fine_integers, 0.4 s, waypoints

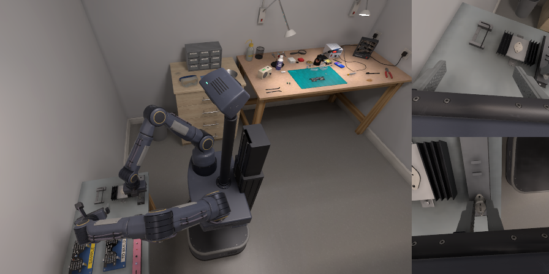R 453 3 38, 0 0 -100, -100 0 0, 18. L 632 110 151, 22 -68 -70, -95 -31 0, 110. Base. Camera 179 595 1150, -11 -65 -75, -98 18 0
45337,320,3778,22228,-22190,-21,1794,63218,10983,15150,20579,-14984,8597,11000,0,0,0

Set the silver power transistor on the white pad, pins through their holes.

47105,-693,5924,15270,-27435,-13,42,63205,10973,15163,20586,-14991,8593,11000,-8,-12,0
